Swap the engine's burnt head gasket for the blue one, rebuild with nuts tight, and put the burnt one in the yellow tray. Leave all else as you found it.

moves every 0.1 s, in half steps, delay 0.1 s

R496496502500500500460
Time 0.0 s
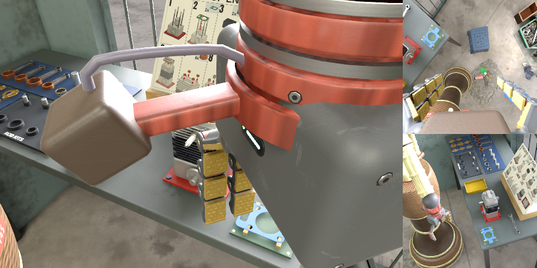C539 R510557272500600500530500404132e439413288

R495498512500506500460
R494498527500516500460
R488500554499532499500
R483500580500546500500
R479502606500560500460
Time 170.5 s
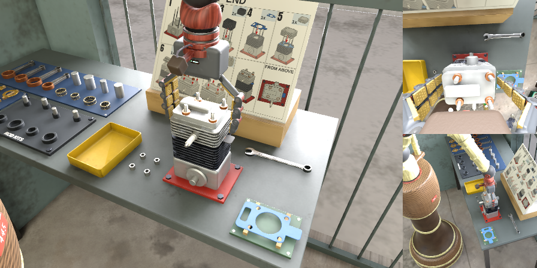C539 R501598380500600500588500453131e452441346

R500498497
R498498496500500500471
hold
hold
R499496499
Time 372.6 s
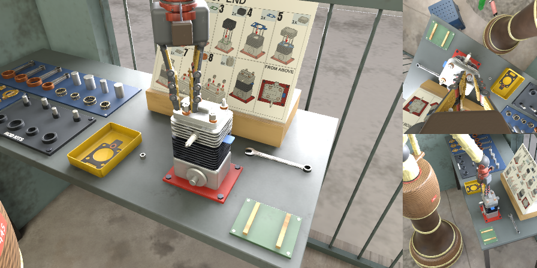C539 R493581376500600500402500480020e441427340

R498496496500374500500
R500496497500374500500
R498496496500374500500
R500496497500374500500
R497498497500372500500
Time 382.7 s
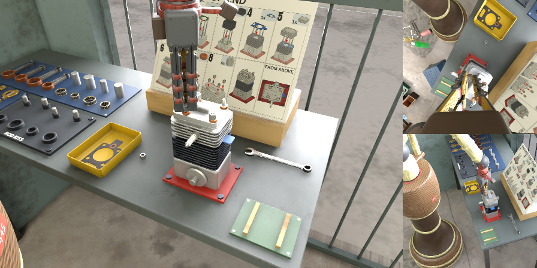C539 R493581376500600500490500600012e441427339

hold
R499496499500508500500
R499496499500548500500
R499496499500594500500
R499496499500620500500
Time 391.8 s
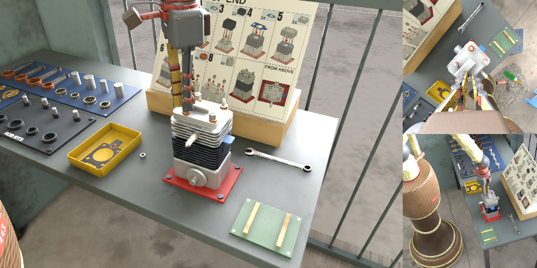C539 R493581376500600499521499402011e441427340

R496498499503618500500
R496498499503618500500
R496498499503618500500
R496498499501618501500
R497498500503606500500
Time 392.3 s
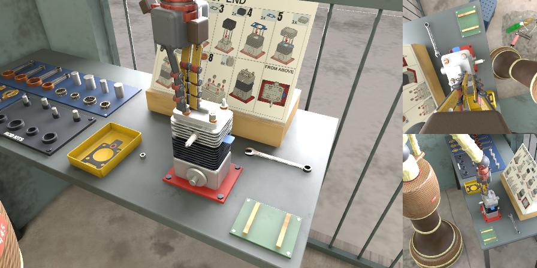C539 R493581376500600499421500438011e441427340

R497498500503586500500
R497496500501570499500
R497496500500566500500
R497496500500564500500
R497496500503564500500
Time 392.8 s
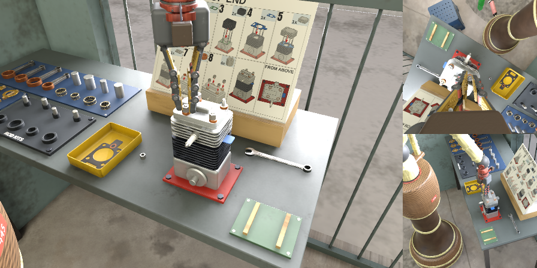C539 R493581376500600499400500498011e441427340

R497496500503550500500
R499496499503528500500
hold
R499496499500502500500
hold
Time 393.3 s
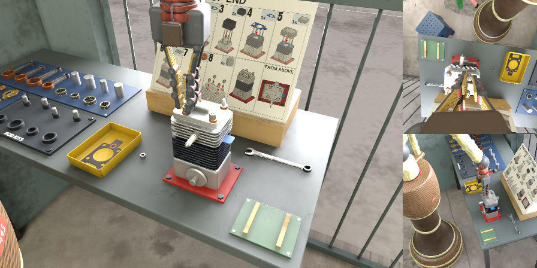C539 R493581376500600500405500531011e441427340

hold
R499496499500500500513
hold
hold
hold
hold
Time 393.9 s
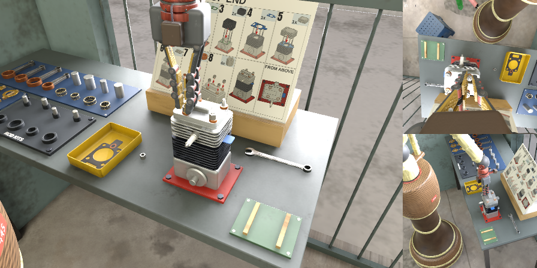C539 R493581376500600500405500532013e441427340

hold
hold
hold
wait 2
R497484497501484499500
R496468499501466499500
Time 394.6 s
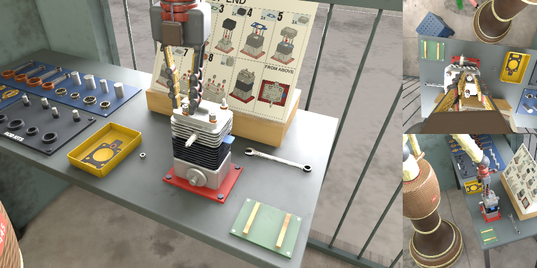C539 R493581376500600500405500531024e442427340

R487454505500440500500
R471452514500422500506
R447468530500404500500
R427484544500396500500
R414498552499390501500
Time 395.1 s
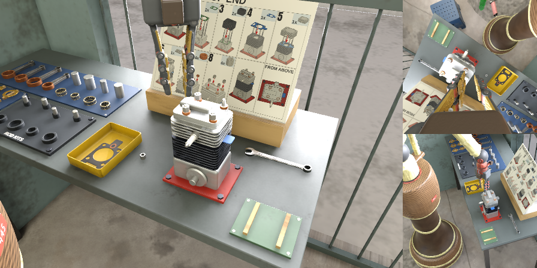C539 R488572380501600500402501478024e435422338

R413498556499388501500
R419506550499386501500
R428518543501386501500
R447540530501386501500
R463558520501386501500
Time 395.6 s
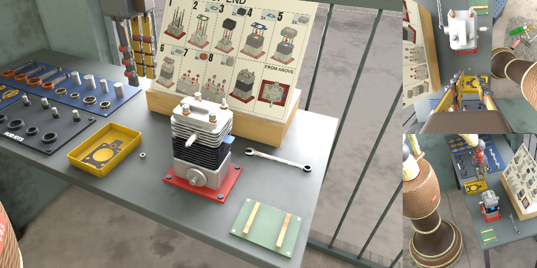C539 R468574393501600499463500407030e425421345

R481580509500386503500
R492592503501388501500
R497598497501390501500
R498594496503396500500
R498576496501412499500
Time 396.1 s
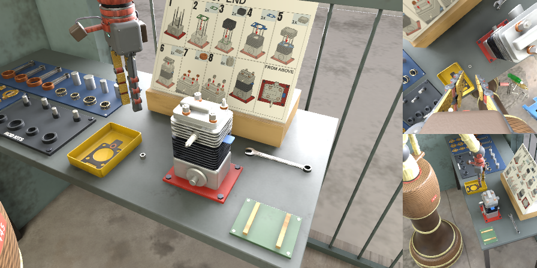C539 R463595396500600499556500417030e431433356

R497562494501434499500
R499554499501462499500
R498560496
R500566497
R500568497
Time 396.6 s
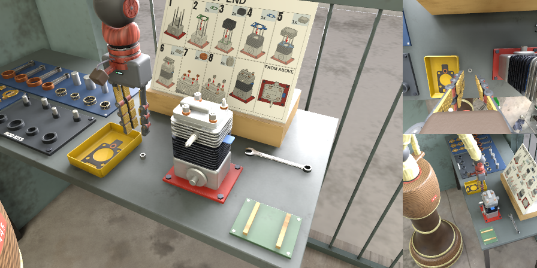C539 R462614396500600499589500454030e437450365

R499554499
R497534497
R497512497
R498502496
hold
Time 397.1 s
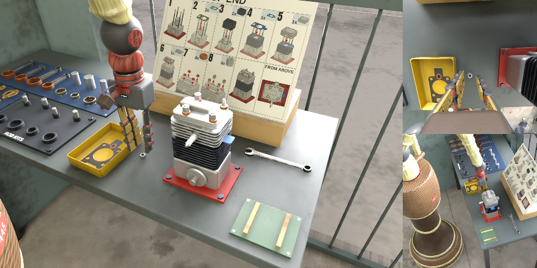C539 R462625396500600499588500453030e440457368

hold
hold
R499496499
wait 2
R499512499500494500494
R499526499500490500500
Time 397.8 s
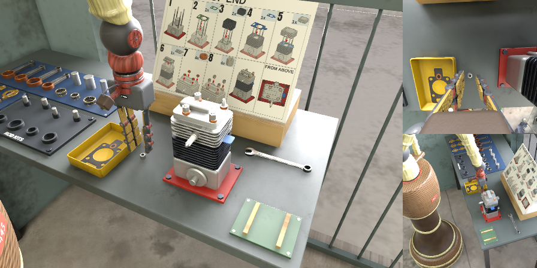C539 R463625396500600500588500453030e440457368

R497534497500490500500
R500528497
R500516497
hold
hold
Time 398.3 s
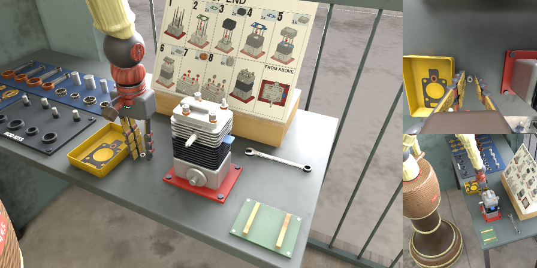C539 R463632396500600499591500458024e441463370

R497496497501500499484
hold
hold
hold
hold
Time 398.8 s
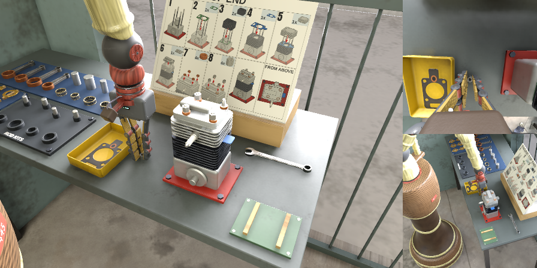C539 R462632396501600500591500458013e441463370

hold
R500496497500500500495
hold
hold
R497496497
hold
